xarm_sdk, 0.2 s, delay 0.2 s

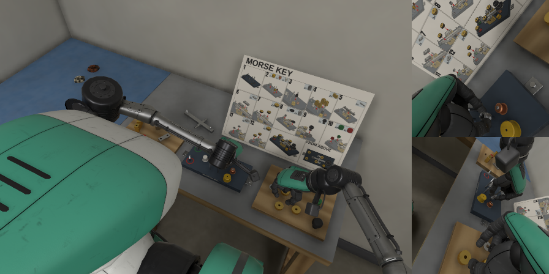R 431 -240 77, 0 0 -100, 23 97 0, 10, tips 16 29 124, 15 65 125, 6 43 74, -10 40 66, -21 39 59. L 489 -38 47, 3 24 -97, -99 12 0, 1, tips 16 -34 123, 16 -57 126, 7 -45 63, -10 -43 56, -22 -42 51. Base. Camera -45 -220 849, 58 28 -77, 44 -90 1
right.set_servo_cartesian([430.7, -239.9, 77.0, -179.9, 0.1, 166.6])
right.set_gripper_position(93)
right.move_thumb(15.6, 28.8, 123.8)
right.move_index(15.5, 65.4, 125.3)
right.move_middle(6.1, 43.2, 74.1)
right.move_ring(-10.1, 40.3, 65.9)
right.move_little(-21.5, 39.3, 59.2)
left.set_servo_cartesian([488.8, -37.6, 47.4, 179.9, 14.2, -96.6])
left.set_gripper_position(13)
left.move_thumb(16.3, -34.4, 123.4)
left.move_index(15.9, -56.9, 125.8)
left.move_middle(6.7, -44.8, 63.0)
left.move_ring(-10.1, -43.1, 55.7)
left.move_little(-21.7, -41.8, 51.0)
base.move(0.0, 0.0, 0.0)

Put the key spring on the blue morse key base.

right.set_servo_cartesian([430.7, -239.7, 77.0, -179.9, 0.1, 166.6])
right.set_gripper_position(94)
right.move_thumb(15.4, 28.6, 123.9)
right.move_index(15.4, 65.0, 124.9)
right.move_middle(6.0, 43.3, 74.3)
right.move_ring(-10.2, 40.3, 65.1)
right.move_little(-21.2, 39.1, 58.7)
left.set_servo_cartesian([489.2, -37.1, 43.7, 179.9, 14.2, -96.6])
left.set_gripper_position(0)
left.move_thumb(18.1, -47.0, 119.0)
left.move_index(18.1, -43.5, 121.1)
left.move_middle(6.7, -44.8, 62.8)
left.move_ring(-10.2, -43.4, 55.4)
left.move_little(-21.3, -41.8, 51.0)
base.move(0.1, 0.2, 0.0)
